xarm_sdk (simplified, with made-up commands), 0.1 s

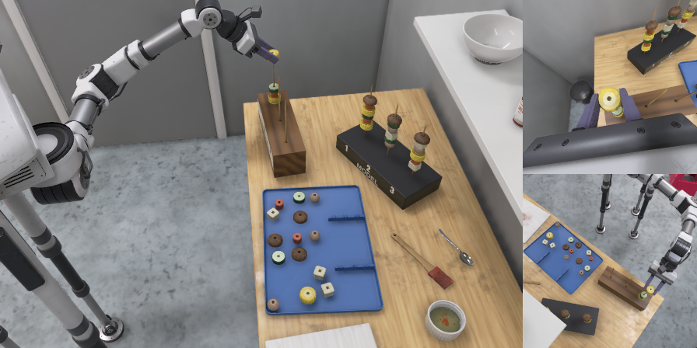R 893 148 265, 67 -28 -69, -40 -92 -1, 35. Base. Camera 277 -837 1044, 33 58 -74, 84 -54 -5
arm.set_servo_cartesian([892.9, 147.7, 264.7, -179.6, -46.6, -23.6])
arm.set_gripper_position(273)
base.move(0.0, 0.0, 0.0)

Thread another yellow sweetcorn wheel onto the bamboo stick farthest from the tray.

arm.set_servo_cartesian([894.8, 148.4, 249.7, -180.1, -44.9, -23.1])
arm.set_gripper_position(225)
base.move(0.1, 0.1, 0.0)
